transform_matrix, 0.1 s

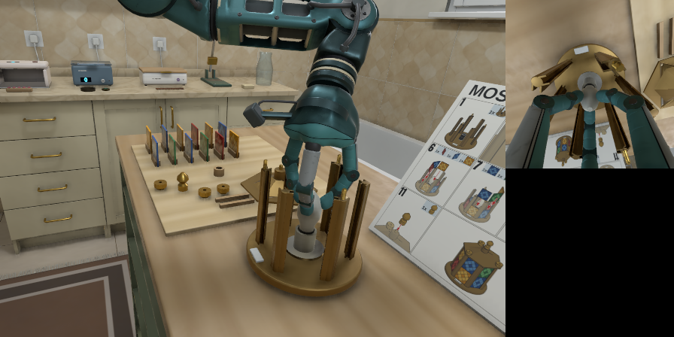R 366 -410 101, 0 0 -100, 94 35 0, 23, tips 0 -20 152, 17 10 152, -17 10 151. Base. Camera -7 -637 324, 68 63 -39, 70 -71 7
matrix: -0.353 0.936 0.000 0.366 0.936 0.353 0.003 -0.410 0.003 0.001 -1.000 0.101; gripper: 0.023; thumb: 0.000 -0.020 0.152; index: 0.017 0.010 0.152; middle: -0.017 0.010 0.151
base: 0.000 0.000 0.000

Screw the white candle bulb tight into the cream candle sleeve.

matrix: -0.348 0.937 0.000 0.366 0.937 0.348 0.005 -0.411 0.005 0.002 -1.000 0.101; gripper: 0.010; thumb: 0.000 -0.018 0.151; index: 0.015 0.009 0.151; middle: -0.015 0.008 0.150
